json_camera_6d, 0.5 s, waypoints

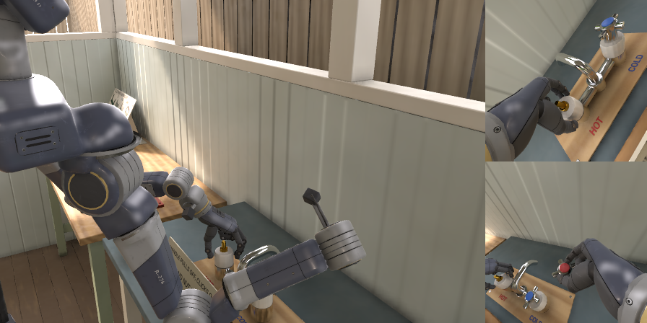R 160 198 953, -42 46 78, 80 -21 56, 12, tips 15 28 124, 15 64 125, 6 45 62, -10 43 55, -22 42 51. L -51 253 1197, 0 94 34, -100 3 -7, 57, tips 15 -11 125, 24 -83 126, 6 -83 125, -10 -40 66, -21 -39 59. Base. Camera 740, 0 -94 -35
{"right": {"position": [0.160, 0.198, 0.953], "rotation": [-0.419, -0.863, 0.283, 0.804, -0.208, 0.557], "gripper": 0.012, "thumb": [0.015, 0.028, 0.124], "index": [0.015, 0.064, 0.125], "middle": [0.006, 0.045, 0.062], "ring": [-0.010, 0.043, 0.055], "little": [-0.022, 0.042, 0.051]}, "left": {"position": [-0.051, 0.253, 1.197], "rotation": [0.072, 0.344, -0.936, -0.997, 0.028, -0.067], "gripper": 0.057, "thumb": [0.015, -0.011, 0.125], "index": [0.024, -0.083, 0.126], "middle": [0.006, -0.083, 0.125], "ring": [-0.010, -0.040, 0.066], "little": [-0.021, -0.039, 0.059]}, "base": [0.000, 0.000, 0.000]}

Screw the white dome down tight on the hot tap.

{"right": {"position": [0.160, 0.198, 0.954], "rotation": [-0.419, -0.863, 0.283, 0.804, -0.208, 0.557], "gripper": 0.000, "thumb": [0.020, 0.066, 0.106], "index": [0.023, 0.027, 0.105], "middle": [0.006, 0.045, 0.062], "ring": [-0.010, 0.042, 0.055], "little": [-0.021, 0.042, 0.051]}, "left": {"position": [-0.052, 0.253, 1.198], "rotation": [0.770, 0.224, -0.598, -0.638, 0.272, -0.720], "gripper": 0.040, "thumb": [0.015, -0.022, 0.125], "index": [0.024, -0.075, 0.126], "middle": [0.006, -0.078, 0.125], "ring": [-0.010, -0.040, 0.066], "little": [-0.021, -0.039, 0.059]}, "base": [0.000, 0.000, 0.000]}
